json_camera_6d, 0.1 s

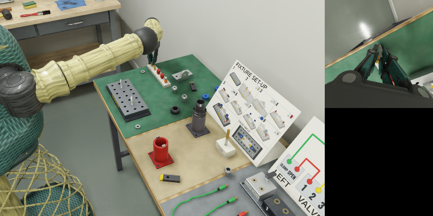R -60 -293 1851, 0 76 65, 95 21 -24, 11. Camera 1894, 0 -75 -66
{"arm": {"position": [-0.060, -0.293, 1.851], "rotation": [0.323, -0.616, 0.718, 0.946, 0.214, -0.242], "gripper": 0.011}}

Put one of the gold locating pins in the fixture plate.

{"arm": {"position": [-0.060, -0.305, 1.841], "rotation": [0.324, -0.618, 0.717, 0.946, 0.214, -0.243], "gripper": 0.000}}
